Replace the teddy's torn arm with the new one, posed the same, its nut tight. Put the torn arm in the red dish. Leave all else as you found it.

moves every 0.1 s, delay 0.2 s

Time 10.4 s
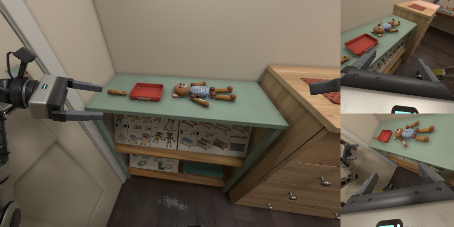C542 R575535310441562551579533552110e624558241 L451554324583542536536509407110e406587258

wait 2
R500501501
R500502503501499499500
R501503505502498497500e499503505
R501504507503497496500e498505509
R500505509504496496500e497505509
R500506511505495495500e497505510
R499507512505494493500e496505514
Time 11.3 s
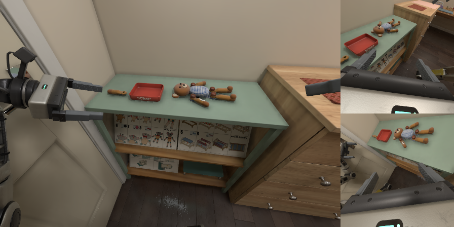C542 R575536312441563551578528555110e624559243 L451554324583542536536509407110e406587258

R498508514506493492500e496505515
R497508516507492491500e495504516
R496508517507491490500e495504518
R494508519507490489500e494503521
R492509520507489488500e493503523
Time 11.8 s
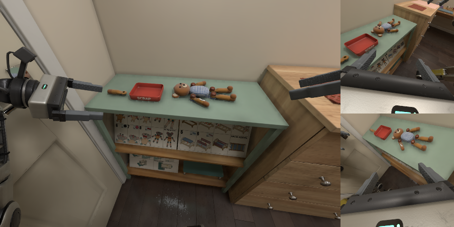C542 R574540320443565551573511567110e622562250 L451554324583542536536509407110e406586258

R487508519507488489500e491503524
R480508518506487491500e490503525
R474507517505486493500e488502527
R468506515504485494500e486500529
R463504513504485494500e484499531
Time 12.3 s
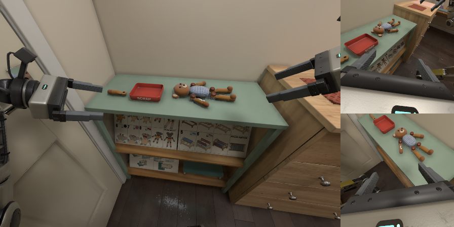C542 R569545329446569548559490580110e617563263 L451554324583542536536509407110e406587258

R461503512504484493500e484495531
R461502511505483491500e484491531
R460501509506483490500e484488530
R461501507506484490500e483486528
R463501505506484489500e483483526
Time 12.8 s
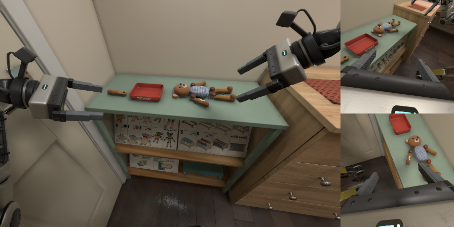C542 R548548337444574536526475593110e609561280 L451554324583542536536509407110e406587258

R466500504506484487500e484480525
R469500503507485486500e485477523
R472500503507487486500e485478520
R476500502507488487500e486477517
R480501502507489487500e487479514
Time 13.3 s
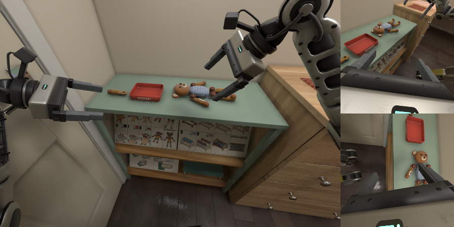C542 R528548340453583529490462592110e599550295 L451554324583542536536509407110e406587258

R484501503507490487500e488479512
R487500503507491487500e487478511
R490500503506493488500e488480509
R492499502505494490500e492482506
R495499503504495491500e493485505
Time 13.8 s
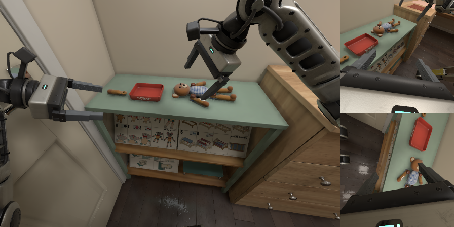C542 R517548341469589533461457581110e591538303 L451554324583542536536509407110e406587258

R496500502504496492500e493488504
R497500502503498494500e496491503
R498499501502499497500
R499500501501499498500
hold
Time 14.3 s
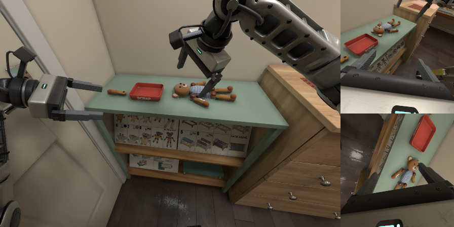C542 R514548343481591538448458574110e587530305 L451554324583542536536509407110e406586258

hold
hold
B500500495
B500500482
B500500466
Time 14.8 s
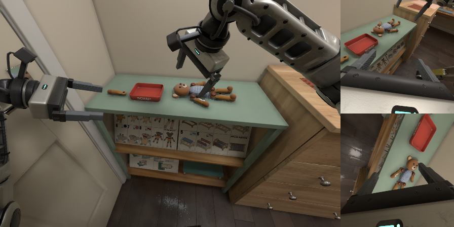C542 R514548343482591538446458573110e587530306 L451554324583542536536509407110e406587258

R502500500 L501500500 B500500452
L501500500 B500500442
L501500501 B500500435
B500500431
L501500500 B500500432
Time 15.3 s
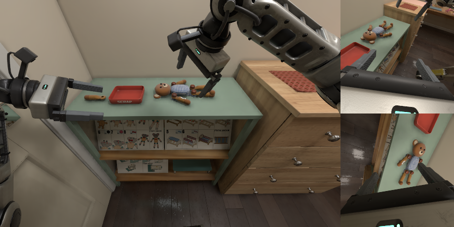C542 R518545338483591539447458574110e590526301 L454551320584542536535509407110e408583254

B500500437
B500500446
L499500500 B500500458
B500500473
L499500499
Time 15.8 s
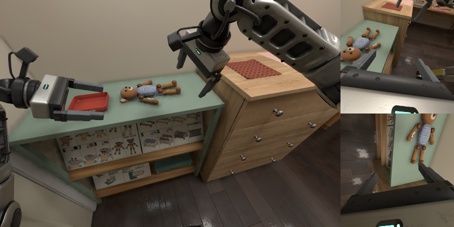C543 R517549340483591539448458575110e587531303 L454555323584542534534509406110e406588256

R499500500 L498500499 B508500508
B522501527
R498501502 B536501544
B545502553
R499501501 L499500500 B545502554
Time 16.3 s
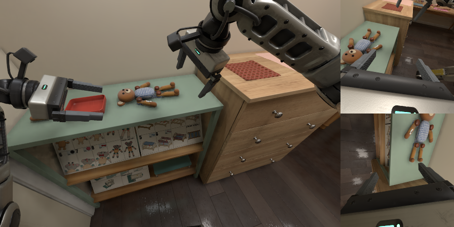C543 R513552345482590539446458573110e587534305 L449558325583542537537509407110e405590259

B538502545
B524501529
hold
R502498497 L502499499
hold
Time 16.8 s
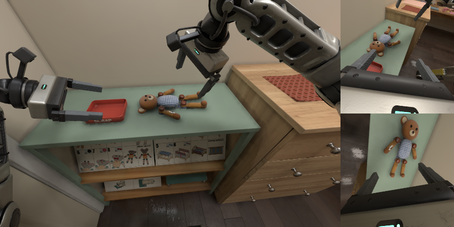C543 R519547343483591538446459573110e592529305 L455553324583542536536509407110e411585257

hold
hold
hold
R489510505495498497482 L504505513498500504482
R476521511490496494460 L508511528495500507460
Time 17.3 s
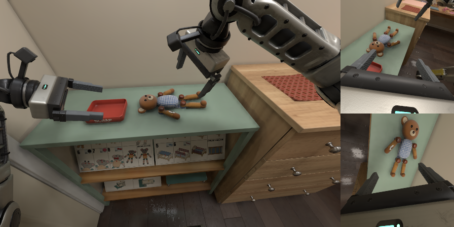C543 R513548342483591539447458574110e586530304 L450554324584542535535509407110e404587259

R468529515487495492465 L511515538494499509473
R465530516485494491474 L512517541493499511471
R466529515485494492500 L513518543493499512500e513479536
R468527514487494493486 L512518543493499512479e517478535
R473523512489495495500 L512517539493499511500
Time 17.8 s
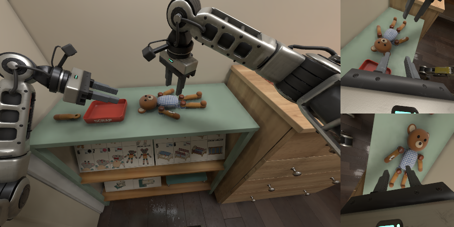C543 R499561349493598516437483576046e568531311 L455561342576558530534504406041e405580270

R479518509491496496500 L510516535494499510488
R488510505 L509515530496499509500
L507512524497499507500
L504506513498499504500
R500500501500500500500
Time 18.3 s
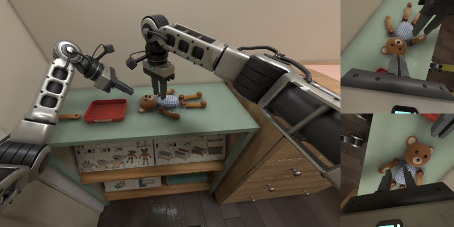C543 R494569354500600500430500572032e551529312 L466568359564573524535500406005e420566286

R500500500
hold
hold
R501514500 L513508505
R502527499 L524516508501500500500
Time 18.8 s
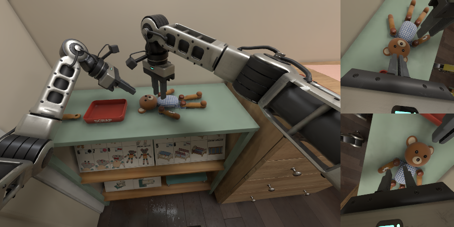C543 R488571354500600500431500572032e544530311 L461571363561576523535500406005e415565289

R502530499 L523520507
R501525499 L513519504
R500519500 L505516501
R501514500 L501511501
R500507500 L500509500
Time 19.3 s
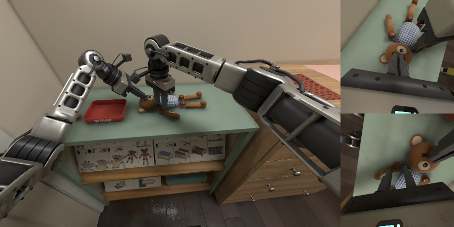C543 R489583353500600500431500572032e546537311 L470580366561575524535501406005e420568289

hold
hold
R500501501500500500483
hold
hold
